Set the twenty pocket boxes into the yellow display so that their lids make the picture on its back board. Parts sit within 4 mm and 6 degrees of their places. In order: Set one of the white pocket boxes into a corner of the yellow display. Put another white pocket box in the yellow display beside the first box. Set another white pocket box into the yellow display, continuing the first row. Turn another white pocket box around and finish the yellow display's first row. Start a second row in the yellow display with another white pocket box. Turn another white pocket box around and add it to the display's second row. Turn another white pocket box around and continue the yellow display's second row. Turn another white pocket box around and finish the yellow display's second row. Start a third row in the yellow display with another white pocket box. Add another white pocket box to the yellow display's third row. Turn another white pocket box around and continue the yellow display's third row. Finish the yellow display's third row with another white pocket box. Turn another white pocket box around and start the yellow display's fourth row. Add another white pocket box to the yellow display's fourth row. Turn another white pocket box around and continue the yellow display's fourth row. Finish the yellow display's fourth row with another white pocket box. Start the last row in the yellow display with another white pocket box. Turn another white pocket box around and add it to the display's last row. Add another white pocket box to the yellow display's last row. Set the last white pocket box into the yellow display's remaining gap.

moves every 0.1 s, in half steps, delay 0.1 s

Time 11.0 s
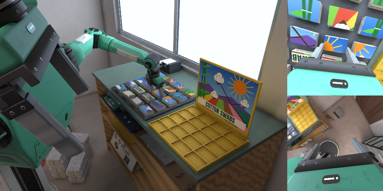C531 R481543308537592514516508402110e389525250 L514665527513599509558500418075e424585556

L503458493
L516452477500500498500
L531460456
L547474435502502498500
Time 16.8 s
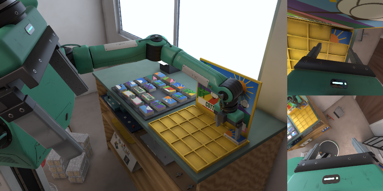C531 R481543307537592514516509402110e389525250 L582656431514599509552500414090e510579490

L431498591
L436502599
L441500600500498502500e440490588
L447498601
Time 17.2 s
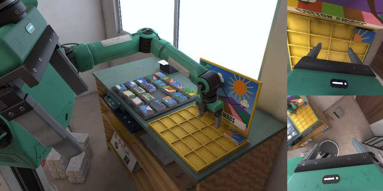C531 R481543308537592514516509402110e389525250 L567656449514599508552500414090e499577511

L451498602
L454498606
L456500605500498500500
L458500607
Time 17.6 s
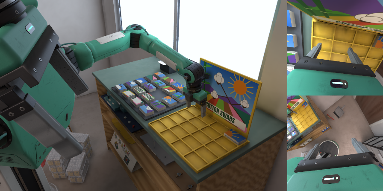C531 R481543308537592514516509402110e389525250 L557656471513599508552500415090e485576528

L460500607
L462498606e428502549
L464498608
L469496609
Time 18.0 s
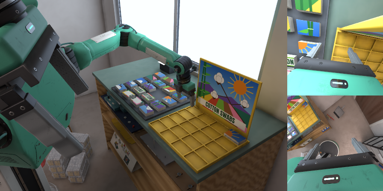C531 R481543308537592514516509402110e389525250 L548656493513599508553500415090e468578541

L471498611
L475498612500498500500
L479498611
L487500610
